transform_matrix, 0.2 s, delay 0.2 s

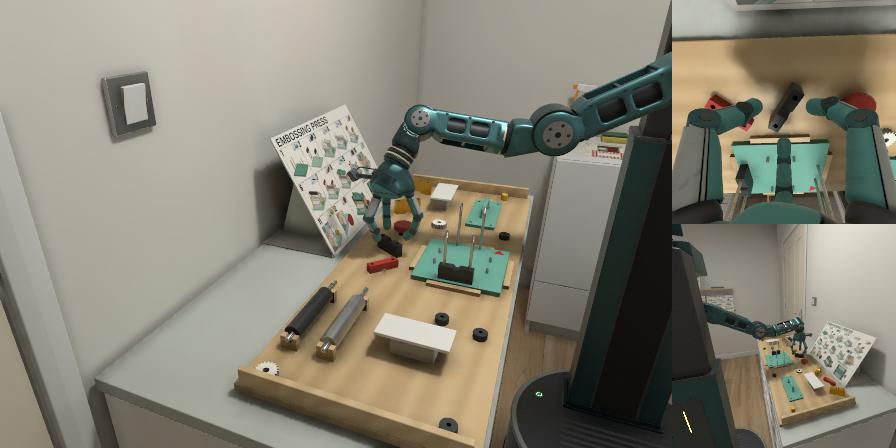R 240 -585 68, 0 0 -100, -85 53 1, 58, tips 0 -37 153, 32 19 152, -32 19 152. Base. Camera 1168 -305 528, -83 -37 -42, -40 92 -1
matrix: -0.527 -0.850 -0.004 0.240 -0.850 0.527 0.003 -0.585 0.000 0.005 -1.000 0.068; gripper: 0.058; thumb: 0.000 -0.037 0.153; index: 0.032 0.019 0.152; middle: -0.032 0.019 0.152
base: 0.000 0.000 0.000

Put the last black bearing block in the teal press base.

matrix: -0.535 -0.845 0.000 0.238 -0.845 0.535 -0.005 -0.585 0.004 -0.002 -1.000 0.041; thumb: 0.000 -0.038 0.153; middle: -0.032 0.018 0.152
